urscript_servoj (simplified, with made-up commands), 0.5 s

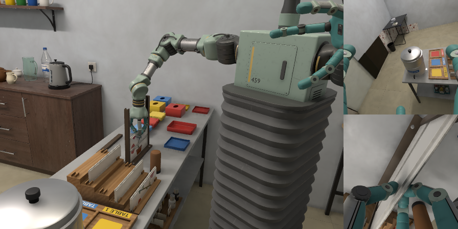R joints 70 94 -116 99 -110 51 55, 231 -587 129, 0 1 -100, -49 87 0, 4, tips 0 -12 145, 5 7 142, -4 7 143. L joints 59 59 -4 141 -122 93 -77, 422 210 656, 74 -61 -29, -59 -79 15, 142, tips 0 82 147, 71 -41 147, -71 -41 147. Torso joints 497. Base. Camera 957 450 694, -64 -69 -34, -75 66 4
right: servoj([1.2188, 1.6476, -2.0315, 1.7301, -1.9241, 0.8837, 0.9560])
right: rq_move(248)
right: set_thumb([0.000, -0.012, 0.145])
right: set_index([0.005, 0.007, 0.142])
right: set_middle([-0.004, 0.007, 0.143])
left: servoj([1.0296, 1.0254, -0.0623, 2.4523, -2.1341, 1.6237, -1.3386])
left: rq_move(0)
left: set_thumb([0.000, 0.082, 0.147])
left: set_index([0.071, -0.041, 0.147])
left: set_middle([-0.071, -0.041, 0.147])
set_torso([0.497])
set_base([0.000, 0.000, 0.0000])

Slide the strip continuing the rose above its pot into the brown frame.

right: servoj([1.1927, 1.6105, -2.0601, 1.6976, -1.9039, 0.8156, 0.9867])
right: rq_move(175)
right: set_thumb([0.000, 0.025, 0.116])
right: set_index([-0.028, -0.016, 0.103])
right: set_middle([0.030, -0.017, 0.101])
left: servoj([1.0316, 1.0245, -0.0651, 2.4520, -2.1358, 1.6241, -1.3382])
set_base([0.000, 0.000, 0.0005])
